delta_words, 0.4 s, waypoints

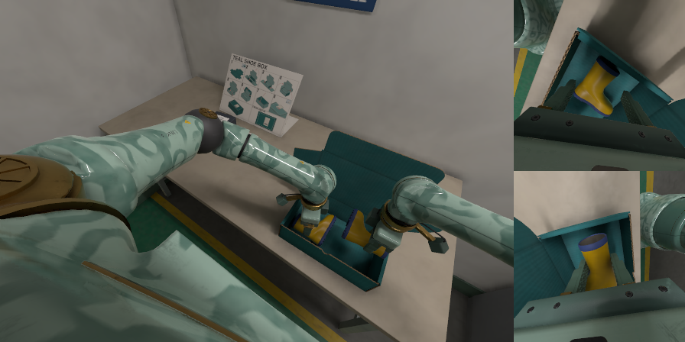R 308 544 211, 0 100 -1, -58 -1 -82, 41. L 164 603 307, 9 99 6, 23 -8 97, 83. Base. Head 35 50. Camera 1472, 0 77 64, 100 0 0

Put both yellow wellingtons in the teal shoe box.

R left 2 down 68 away 5 tipaway 1 close 9 L left 83 up 53 near 6 tipaway 5 ccw 42 tipright 13 open 7 B500500500
